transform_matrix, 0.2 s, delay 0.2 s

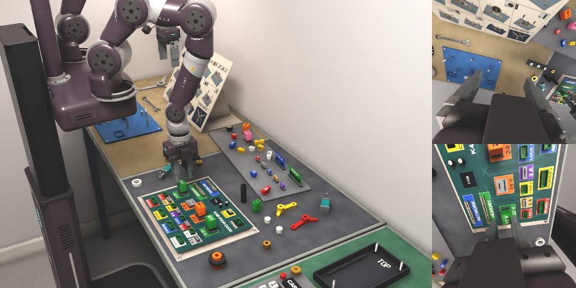R 203 -297 74, 0 0 -100, -100 3 0, 31. L 387 146 289, 0 0 -100, 0 -100 0, 94. Base. Camera -301 -1407 846, 43 76 -48, 86 -51 -3
right matrix: -0.026 -1.000 -0.003 0.203 -1.000 0.026 -0.005 -0.297 0.005 0.003 -1.000 0.074; gripper: 0.031
left matrix: 1.000 0.000 -0.002 0.387 0.000 -1.000 0.002 0.146 -0.002 -0.002 -1.000 0.289; gripper: 0.094
base: 0.000 0.000 0.000

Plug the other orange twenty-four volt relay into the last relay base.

right matrix: 0.455 -0.890 -0.005 0.287 -0.890 -0.455 -0.002 -0.249 -0.001 0.006 -1.000 0.104; gripper: 0.034
left matrix: 1.000 0.000 -0.002 0.388 0.000 -1.000 0.000 0.147 -0.002 0.000 -1.000 0.289
